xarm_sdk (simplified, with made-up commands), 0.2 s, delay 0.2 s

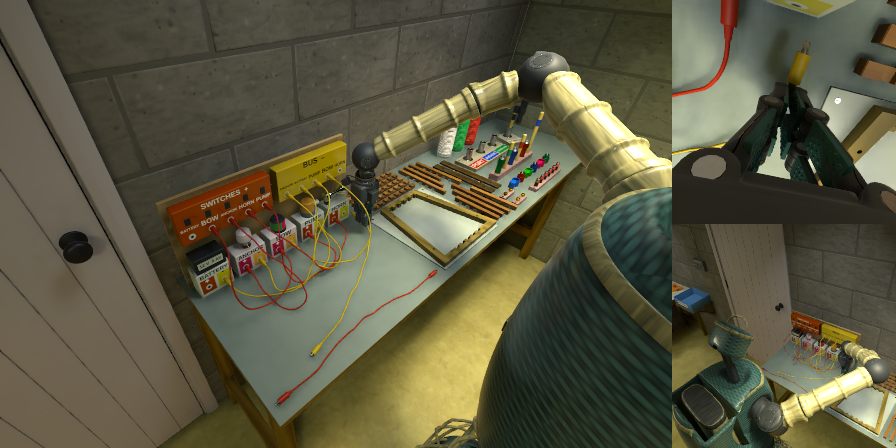R 778 -161 50, -3 0 -100, 6 -100 0, 5. Camera 100 458 762, 63 -46 -63, -59 -81 1
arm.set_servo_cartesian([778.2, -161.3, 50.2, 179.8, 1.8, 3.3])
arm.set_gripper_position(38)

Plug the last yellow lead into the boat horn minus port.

arm.set_servo_cartesian([784.1, -153.1, 41.8, 179.9, 1.2, 6.0])
arm.set_gripper_position(0)
